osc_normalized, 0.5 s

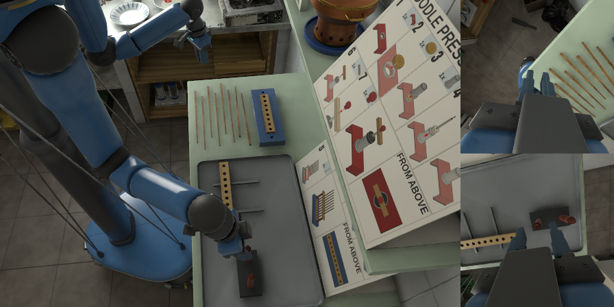R 360 -459 145, 34 -5 -94, -14 -99 0, 46. L 391 287 108, 8 4 -100, 39 -92 0, 16. Base. Camera 278 -732 978, 11 55 -83, 97 -23 -2

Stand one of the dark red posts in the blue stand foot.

[0.066, -0.004, -0.237, 0.000, 0.000, 0.000, 0.03, 0.000, 0.000, 0.000, 0.000, 0.000, 0.000, 0.66, 0.000, 0.000, 0.000]
